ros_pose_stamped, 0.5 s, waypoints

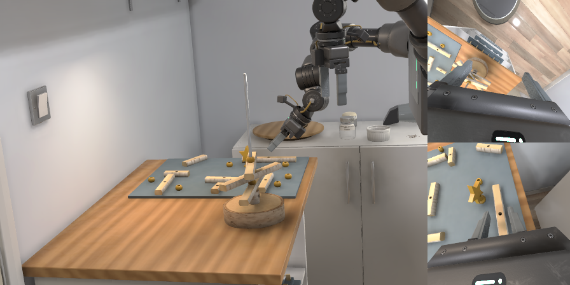R 558 -271 65, 71 -3 -70, -4 -100 0, 39. L 341 260 322, 0 0 -100, -34 94 -1, 110. Base. Camera 299 1809 611, 21 -95 -24, -98 -19 -8
right_pose: {position: {x: 0.5581, y: -0.2713, z: 0.0649}, orientation: {x: 0.923, y: -0.018, z: 0.385, w: 0.008}}
right_gripper: {position: 0.0387}
left_pose: {position: {x: 0.3413, y: 0.2595, z: 0.3217}, orientation: {x: -0.174, y: 0.985, z: -0.002, w: 0.001}}
left_gripper: {position: 0.1100}
base: {forward: 0.0000, left: 0.0000, turn_left: 0.000}

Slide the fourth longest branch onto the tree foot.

right_pose: {position: {x: 0.5708, y: -0.2709, z: 0.0282}, orientation: {x: 0.923, y: -0.018, z: 0.384, w: 0.008}}
